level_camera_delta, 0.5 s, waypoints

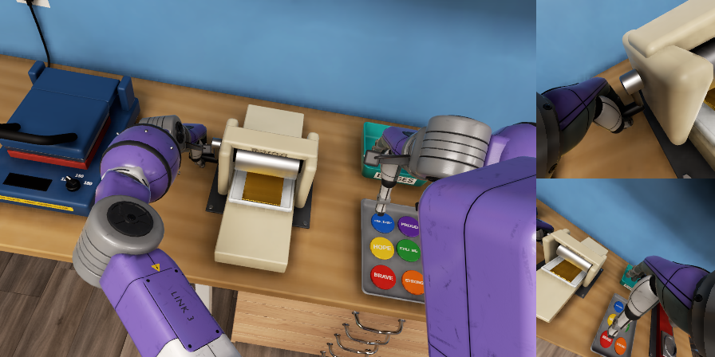R 245 528 410, 0 100 0, 13 0 99, 96, tips 15 -12 123, 21 106 124, 4 106 125, -13 107 122. L -69 784 626, 17 98 -3, -14 -1 -99, 0, tips 17 -40 123, 17 -53 123, 6 -45 61, -10 -43 56. Camera 820, 9 80 60, 99 -11 0

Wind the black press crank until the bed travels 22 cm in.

R501500500500500500500 L509414556501500500500t502487495i501507497m500500502r499500501
